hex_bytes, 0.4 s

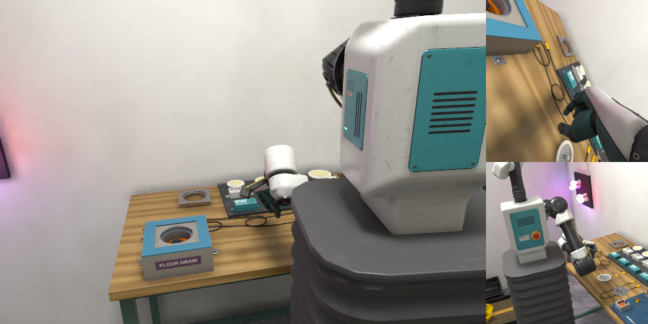R 69 473 898, 30 94 18, -50 0 86, 7, tips 15 31 125, 16 63 126, 6 44 74, -10 40 66, -22 39 60. Base. Camera 1384, -1 34 94, 100 4 0

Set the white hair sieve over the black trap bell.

4C86CBAA882E572870ECE800800800800800800800800800800800800800800800800800800
